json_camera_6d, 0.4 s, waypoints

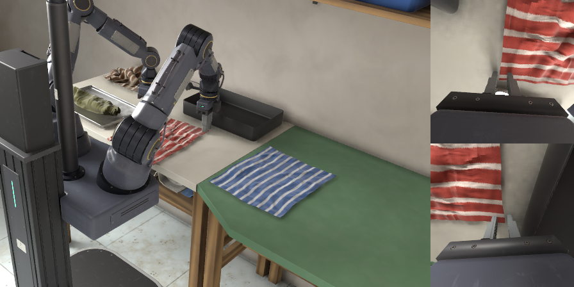R -33 -61 1968, -7 89 46, 39 -40 83, 21. L -258 -122 2045, -7 88 46, -37 40 -84, 21. Base. Camera 919, 7 -87 -49
{"right": {"position": [-0.033, -0.061, 1.968], "rotation": [-0.919, -0.238, 0.314, 0.387, -0.399, 0.831], "gripper": 0.021}, "left": {"position": [-0.258, -0.122, 2.045], "rotation": [0.927, 0.231, -0.295, -0.367, 0.405, -0.837], "gripper": 0.021}, "base": [0.000, 0.000, 0.000]}

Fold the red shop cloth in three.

{"right": {"position": [-0.033, -0.058, 1.970], "rotation": [-0.918, -0.247, 0.310, 0.387, -0.393, 0.834], "gripper": 0.021}, "left": {"position": [-0.258, -0.121, 2.046], "rotation": [0.924, 0.234, -0.302, -0.374, 0.397, -0.838], "gripper": 0.021}, "base": [0.000, 0.000, 0.000]}
